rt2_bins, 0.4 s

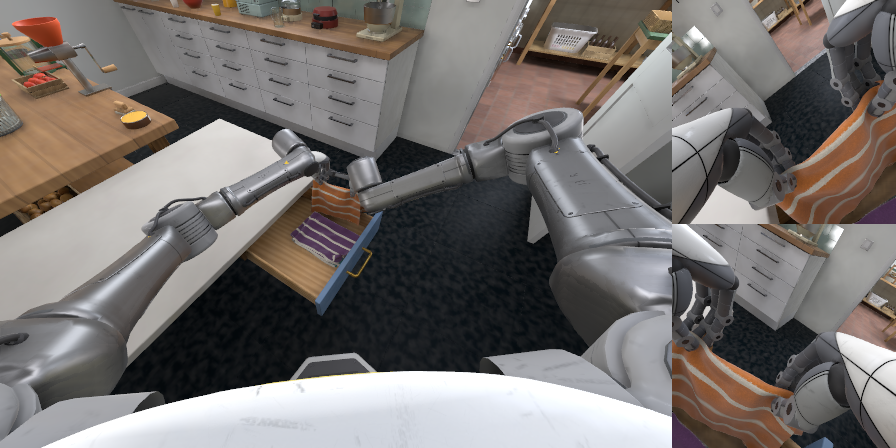R 697 -120 835, 10 14 -98, 90 -43 3, 0, tips 18 46 133, 25 62 135, 6 62 135, -11 57 131. L 769 -6 836, 1 -1 -100, -77 64 -1, 0, tips 18 -46 132, 25 -61 135, 6 -61 135, -11 -57 132. Base. Camera 131 -7 1414, 60 -5 -80, -9 -100 0

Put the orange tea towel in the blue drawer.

0 113 136 124 132 125 128 255 128 128 128 128 128 128 128 128 128 128 128 128 113 136 123 132 126 128 255 128 128 128 128 128 128 128 128 128 128 128 128 128 128 128
